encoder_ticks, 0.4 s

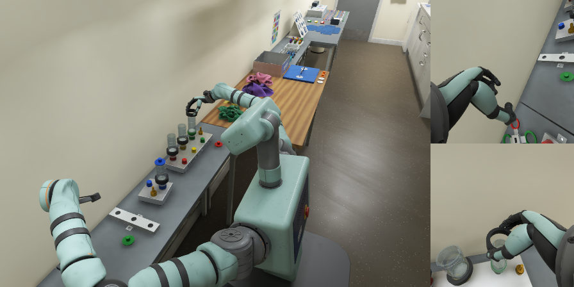R joints 60 87 -45 57 132 -53 35, 627 -562 1015, 35 55 -76, 85 -53 0, 52, tips 12 7 105, 18 70 105, 3 73 105. L joints 90 84 -59 95 119 -78 32, 575 294 1076, 0 0 -100, -90 44 0, 29, tips 13 -11 91, 13 -68 92, 5 -36 62. Torso joints 194. Base. Camera -52 687 1764, 33 -76 -56, -91 -40 2
2733,3037,1536,2692,3552,1442,2448,52,12,7,105,18,70,105,3,73,105,3075,3000,1377,3133,3401,1157,2408,29,13,-11,91,13,-68,92,5,-36,62,194,0,0,2048

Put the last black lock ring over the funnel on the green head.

2722,3031,1538,2693,3550,1455,2441,37,13,20,104,17,63,104,3,66,105,3075,3000,1377,3132,3401,1157,2408,29,13,-10,91,13,-68,92,5,-36,62,194,0,0,2048
